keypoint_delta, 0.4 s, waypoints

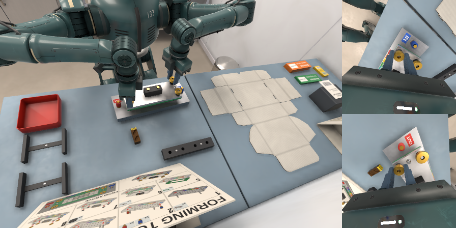R -70 503 373, 2 100 0, -7 0 100, 26. L 87 503 505, 1 100 0, 66 0 -75, 26. Base. Camera 1440, 13 83 54, 99 -16 0

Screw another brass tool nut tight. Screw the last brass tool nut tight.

R500500499470500526530499478 L500499500461500500539500500
